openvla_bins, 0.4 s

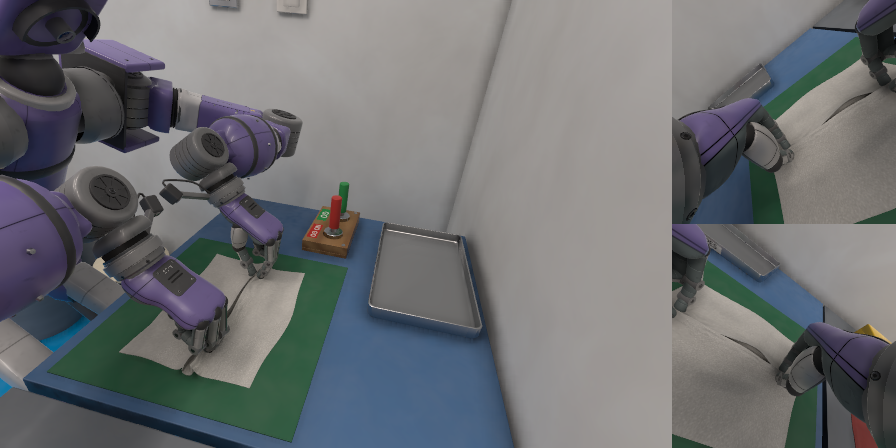R -183 163 463, -10 87 48, 96 20 -17, 0, tips 16 41 121, 16 56 123, 7 45 63, -10 43 56. L -141 85 612, -9 87 48, -96 -20 18, 0, tips 17 -38 122, 17 -54 124, 6 -45 63, -10 -43 55. Base. Camera 397, 9 -87 -48

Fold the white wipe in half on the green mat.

128 126 127 128 128 128 0 127 126 129 127 131 130 128 128 128 128 128 128 128 125 126 128 128 128 0 128 130 129 128 125 129 128 128 128 128 128 128 128 128 128
